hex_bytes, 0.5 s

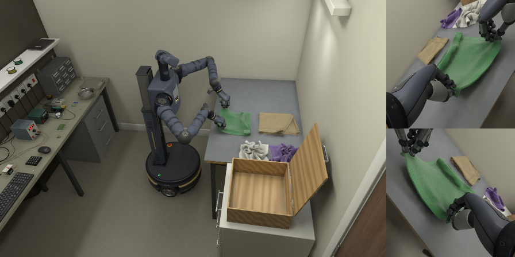R 106 1470 1645, 0 100 0, 98 0 18, 0, tips 16 50 120, 21 63 125, 4 59 124, -13 57 122, -27 60 110. L 160 1441 1853, 0 100 0, -81 0 59, 0, tips 15 -38 125, 22 -52 126, 4 -54 126, -13 -47 122, -27 -49 109. Base. Camera 1517, -4 67 74, 100 7 0

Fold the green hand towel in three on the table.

76D84062D7FE800785FFF8008008008008008008008008008008008008008008007D580A753800800800FFF800800800800800800800800800800800800800800800800800800
